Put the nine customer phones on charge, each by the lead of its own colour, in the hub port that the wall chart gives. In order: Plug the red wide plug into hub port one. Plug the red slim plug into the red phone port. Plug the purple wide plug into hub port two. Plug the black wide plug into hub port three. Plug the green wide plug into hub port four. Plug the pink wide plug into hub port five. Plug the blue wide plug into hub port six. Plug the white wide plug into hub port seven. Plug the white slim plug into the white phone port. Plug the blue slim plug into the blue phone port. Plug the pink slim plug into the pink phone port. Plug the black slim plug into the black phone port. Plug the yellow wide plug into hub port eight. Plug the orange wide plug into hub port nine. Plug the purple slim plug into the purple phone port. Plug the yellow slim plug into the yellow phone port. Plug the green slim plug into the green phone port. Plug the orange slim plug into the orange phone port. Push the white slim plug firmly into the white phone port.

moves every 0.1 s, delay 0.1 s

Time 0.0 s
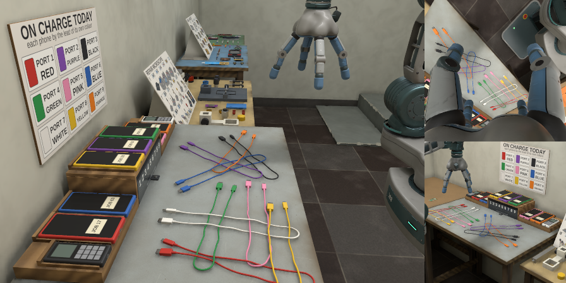C525 R562555477500600500499500400160t500407658i593500658m500593658r407500658e632505470

hold
R500497500
R500491500e500491500
R500483500e500482500
R500477500e500478500
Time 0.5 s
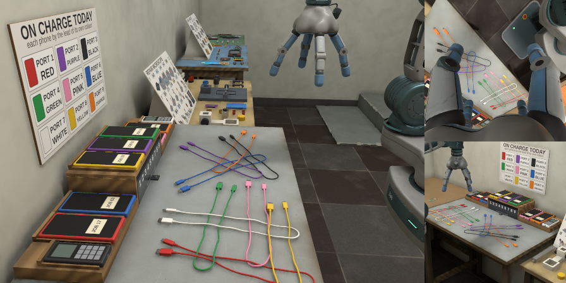C525 R562552477500600500499500400160t500407658i593500658m500593658r407500658e632504470

R500474500e499479500
R500476500e499479500
R500479500e500479500
R500480500e500479500
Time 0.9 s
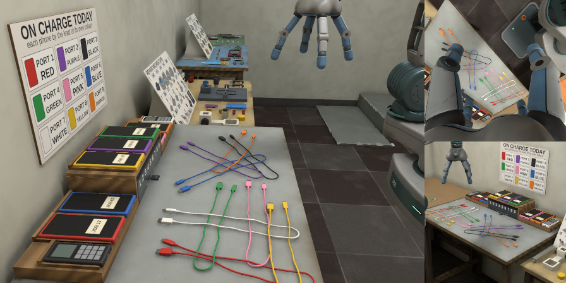C525 R562541477500600500499500400160t500407658i593500658m500593658r407500658e632494470

R500481500e500479500
R500486500e501479500
R500493500e501487500
hold
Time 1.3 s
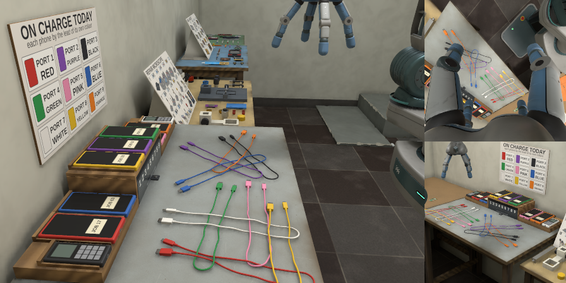C525 R562534477500600500499500400160t500407658i593500658m500593658r407500658e632485470

hold
hold
hold
hold
B500500494
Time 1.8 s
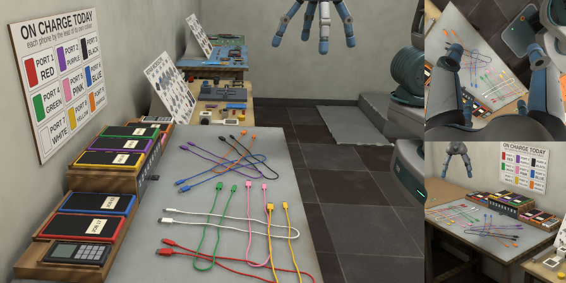C525 R562534477500600500499500400160t500407658i593500658m500593658r407500658e632484470

B499500483
R500500500 B499500470
R501500501 B498500459
B498500450
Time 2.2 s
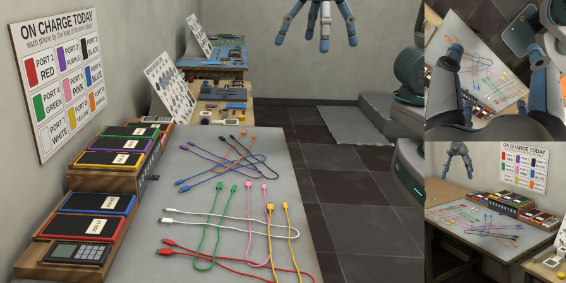C525 R565534482500600500493500400160t500407658i593500658m500593658r407500658e634484471

B498500442
B497500435
B497500429
B497500425
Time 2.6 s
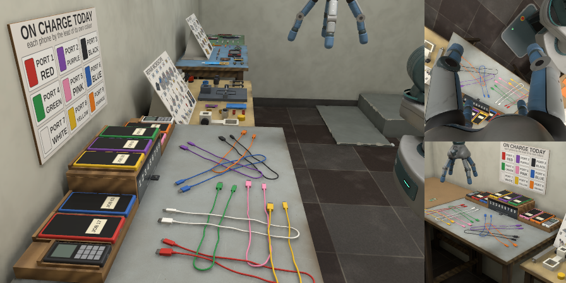C525 R578534498500600500474500403160t500407658i593500658m500593658r407500658e643484473

B497500424
B497500425
R501500500 B497500427
B497500431
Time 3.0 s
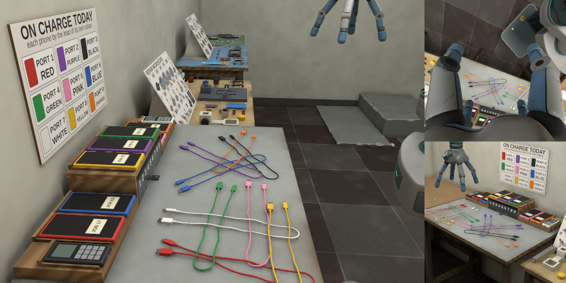C525 R597534513500600500452500412160t500407658i593500658m500593658r407500658e655484474

B497500437
B497500445
R499499500 B498500454
B498500464
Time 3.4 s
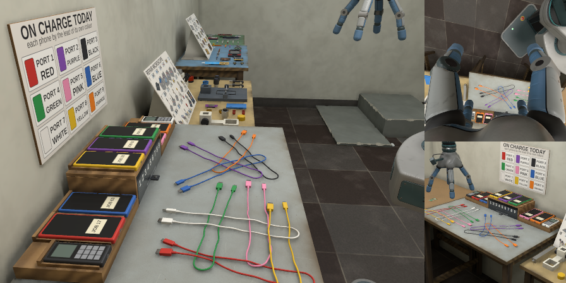C525 R616534522500600500437500422160t500407658i593500658m500593658r407500658e665484473

R499500500 B499500475
B500500487
R498500500 B504500496
B515500498
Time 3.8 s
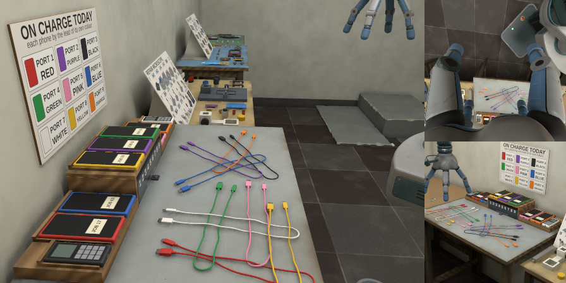C525 R622534524500600500432500427160t500407658i593500658m500593658r407500658e669484472

B530500495
R498501502 B543500492
B550500489
B553499488
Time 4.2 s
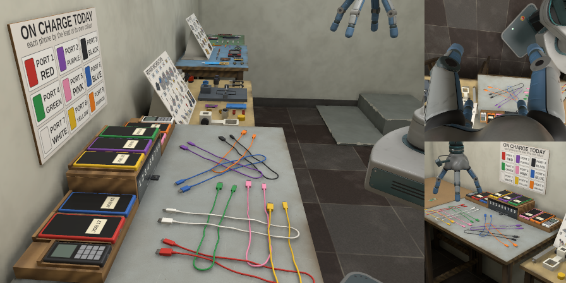C525 R612534535500600500430500428160t500407658i593500658m500593658r407500658e661484480

B550499488
B542500492
B530500495
B514500497
